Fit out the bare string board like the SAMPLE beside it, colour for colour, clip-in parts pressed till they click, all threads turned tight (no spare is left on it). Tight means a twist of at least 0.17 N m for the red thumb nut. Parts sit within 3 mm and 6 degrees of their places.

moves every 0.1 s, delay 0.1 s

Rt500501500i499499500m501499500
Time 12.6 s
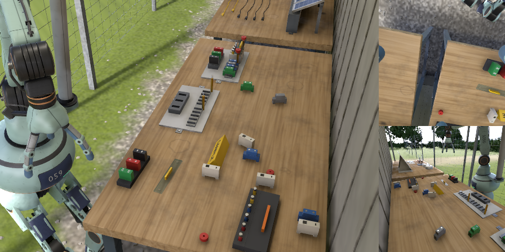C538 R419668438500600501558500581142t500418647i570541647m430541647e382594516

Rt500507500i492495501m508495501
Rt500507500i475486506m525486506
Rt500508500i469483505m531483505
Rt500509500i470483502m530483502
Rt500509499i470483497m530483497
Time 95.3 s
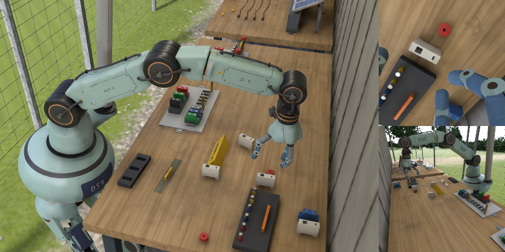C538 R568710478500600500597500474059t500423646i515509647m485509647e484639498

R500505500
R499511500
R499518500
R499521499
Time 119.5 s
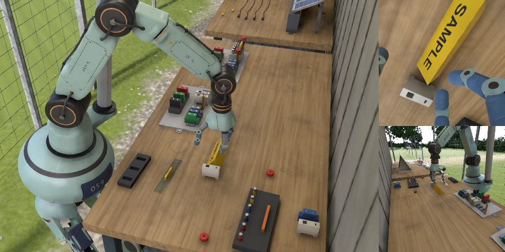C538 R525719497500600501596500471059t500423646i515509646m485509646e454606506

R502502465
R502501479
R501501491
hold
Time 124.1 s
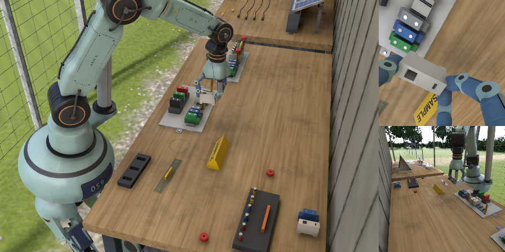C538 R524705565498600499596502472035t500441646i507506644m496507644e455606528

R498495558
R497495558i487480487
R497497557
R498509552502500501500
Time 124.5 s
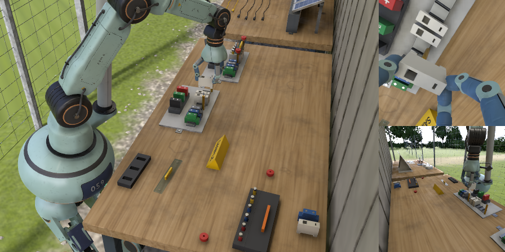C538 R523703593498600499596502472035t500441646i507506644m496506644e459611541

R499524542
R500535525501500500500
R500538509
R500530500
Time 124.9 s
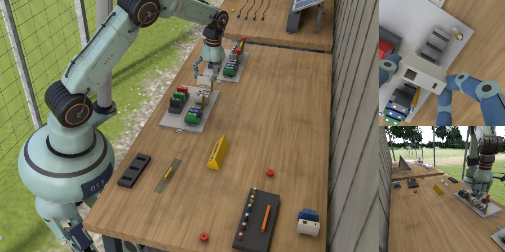C538 R523718602497600500596503472035t500440646i507506645m496506643e464619550

R500519499
R500508500
Ri488480487
R500500499
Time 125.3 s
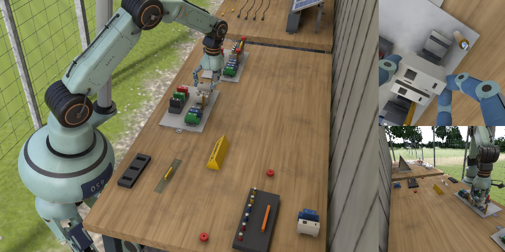C538 R523721602497600500596502472035t500440646i508506645m496506643e465620551

hold
hold
hold
hold
R500501498502503499500t500540493i477475477m524481475
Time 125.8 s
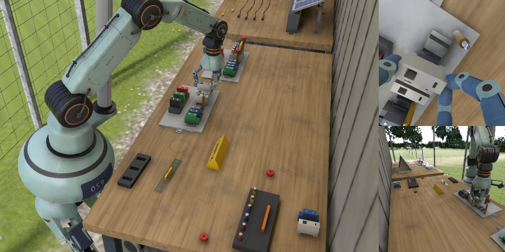C538 R523721602498600500596502472035t500440646i508506645m497506643e465620551

R500503497504506498500t500543491i475474474m526480472
R500505497503504499500i474474473
R499507499t500542492i467480468m527479471
R500508501
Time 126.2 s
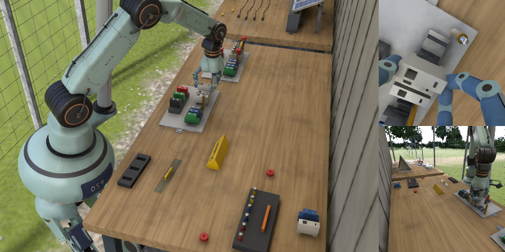C538 R523723601499600504594502467035t500441646i508506645m498507643e465619549

R500507500
R500505500
R500505500t500541491
R500506500
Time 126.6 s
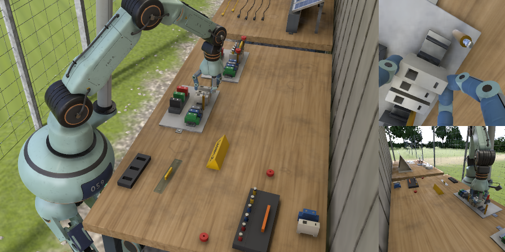C538 R523726601499600504595502467035t500442646i508507645m498507643e466620550

R500506500
R501508500
R501512499
R500514499
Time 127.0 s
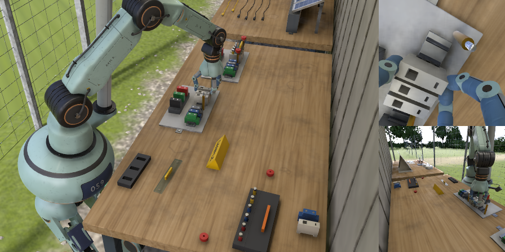C538 R523728602499600505594503467035t500442646i508507645m498507643e467621550

R500517498t500541492
R500517498
R501515500
hold
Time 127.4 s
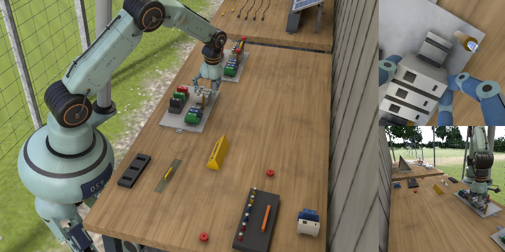C538 R523729601498600505594503467034t500441645i507506644m498507642e467622550

hold
R500510500m526479472
R500506500
R500503500
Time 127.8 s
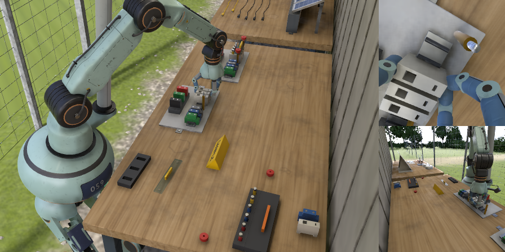C538 R523729601498600505594503467034t500441645i507506644m498507642e467622550

R500500500
R500500500
hold
hold
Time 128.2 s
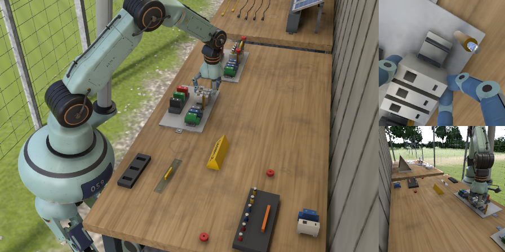C538 R523729601499600504595503467035t500441645i507507644m498507643e467621550

Rt500494501i502499500m493498502
Rt500485499i508502502m487502504
Rt500482497
Rt500482496i508502502m486502503
Rt500491499m485502503
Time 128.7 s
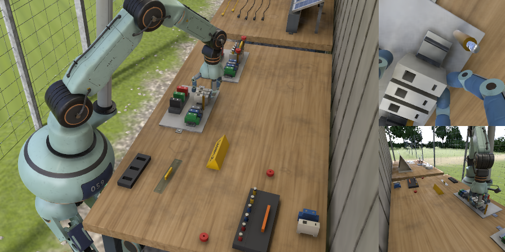C538 R523729601499600504595502467061t500421643i515508646m484509647e467621550

Rt500496501i501500501m486501503
Rt500498502i499500500m491500502
Rt500499501m502499500
Rm509499498
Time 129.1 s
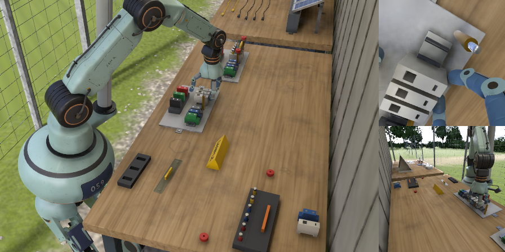C538 R523729601499600504595502467069t500418644i515509647m474510649e467621550

Rt500501500m510499498
hold
Rm504499499
hold
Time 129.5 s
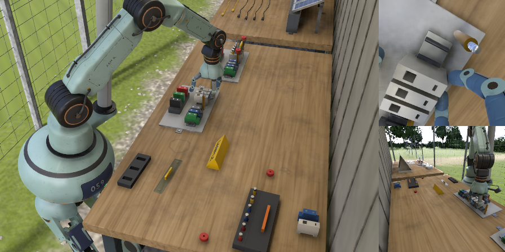C538 R523729601499600504595502467062t500419645i515509647m484509647e467621550

R501498500
R502495500m503498499
R502488500m502499499
R500481499t500502501m501500500
R500480500t500503501m499500500
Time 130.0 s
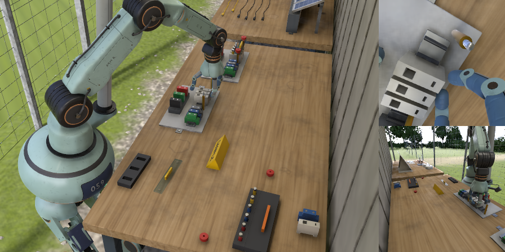C538 R523725601499600504595502467060t500419645i515509647m486508646e465620549

R500482500t500503502
R500490500m499500500
Rt500501501
hold
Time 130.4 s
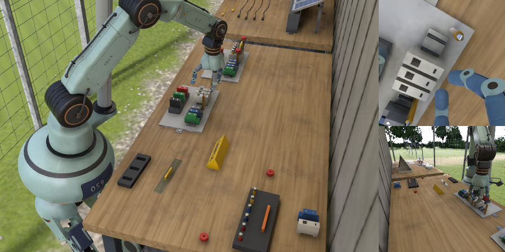C538 R523719601499600504595502467059t500422647i515509647m485508646e464618548

hold
Rt500519502
Rt500531503
Rt500529502
Rt500523498
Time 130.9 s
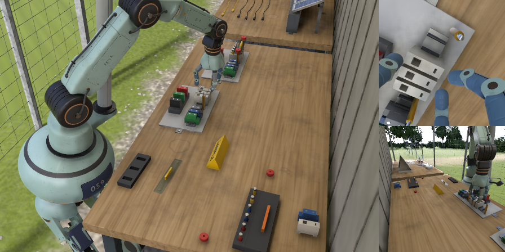C538 R523719601499600504595502467041t500450649i515509647m485508646e464618548

hold
hold
hold
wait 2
R504500493500499500500
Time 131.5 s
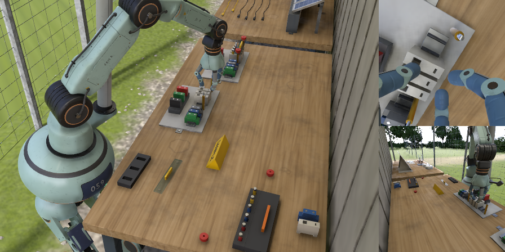C538 R523719601499600504595502467033t500462647i515509647m485508646e464618548

R509499483500497499500
R517499469500494498500
R524499457499491497500
R527500450498488496500
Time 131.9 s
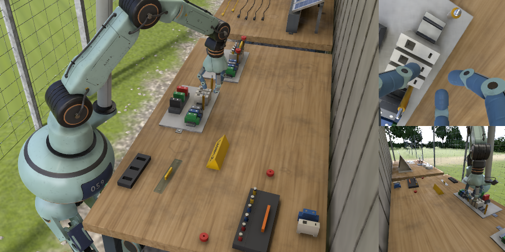C538 R529719591501600504597500474033t500462647i515509647m485508646e465617542

R528500448498486495500
R528500447497485495500
R528499446496484495500
R527499446496483495500
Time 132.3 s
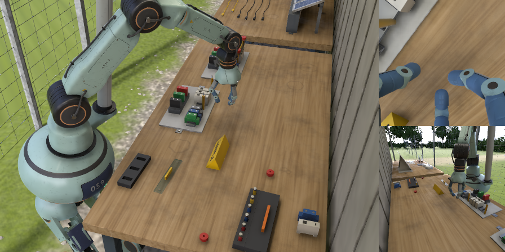C538 R540719568507600502600493495033t500462647i515509647m485508646e467616532

R527499445496482494500
R526500446495481494500
R525500446494480494500
R525500445494480495500
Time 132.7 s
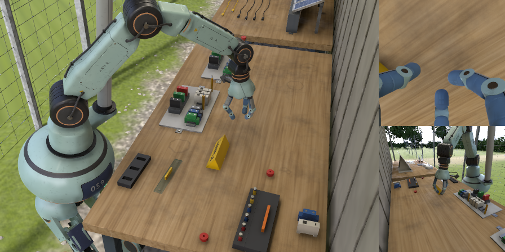C538 R552719544515599499596486523033t500462647i515509647m485508646e468616523

R524499444493479495500
R523499445493479494500
R522500445493480494500
R521500444492481495500
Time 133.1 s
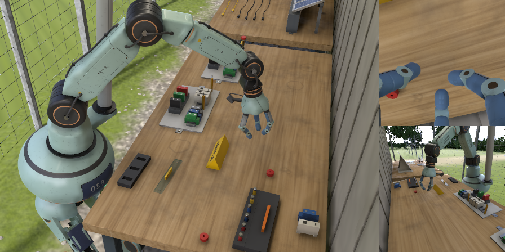C538 R562718519523597496583482553033t500462647i515509647m485508646e470618514

R520500443491480495500
R519499442491481495500
R517499442492482496500
R516499442492482496500
